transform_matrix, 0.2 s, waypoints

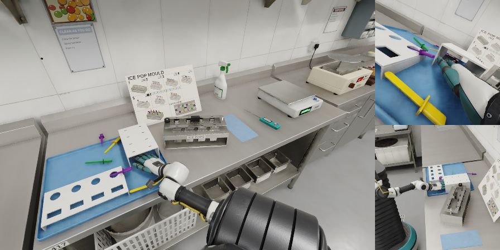R 479 -407 875, 42 13 -90, 88 -30 36, 29, tips 56 104 74, 27 143 97, 5 153 103, -18 145 97, -40 123 85. Base. Head -57 38. Camera 37 -78 1572, 43 -66 -61, -84 -54 0
matrix: 0.221 0.882 0.416 0.479 0.945 -0.300 0.134 -0.407 0.243 0.364 -0.899 0.875; gripper: 0.029; thumb: 0.056 0.104 0.074; index: 0.027 0.143 0.097; middle: 0.005 0.153 0.103; ring: -0.018 0.145 0.097; little: -0.040 0.123 0.085
base: 0.000 0.000 0.000
head: -0.997 0.658

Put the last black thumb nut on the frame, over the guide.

matrix: 0.230 0.894 0.384 0.462 0.943 -0.303 0.142 -0.402 0.243 0.329 -0.913 0.877; middle: 0.004 0.152 0.103; ring: -0.017 0.145 0.098
